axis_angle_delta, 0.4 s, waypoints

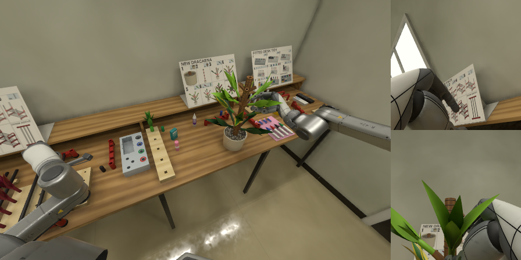R 749 -114 342, 35 83 -44, 71 8 70, 12, tips 15 31 134, 17 70 135, 7 47 71, -11 45 64. L 353 637 261, 34 64 -68, -15 -68 -72, 14, tips 15 -29 134, 17 -72 135, 7 -47 80, -11 -44 71. Base. Camera 135 19 713, 71 16 -69, 22 -98 0

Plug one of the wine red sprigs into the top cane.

right position: 0.0 -0.2 0.2; rotation: -0.13 0.66 0.74 0.7; gripper: 1.5; thumb: 0.0 -0.2 0.0; index: 0.0 0.2 0.0; middle: 0.0 0.0 0.7; ring: 0.0 -0.1 0.8
left position: 0.0 0.0 0.0; rotation: -0.29 0.54 -0.79 0.6; thumb: 0.0 0.0 0.0; index: 0.0 0.0 0.0; middle: 0.0 0.0 0.0; ring: 0.0 0.1 0.0
base: 0.0 0.0 0.0
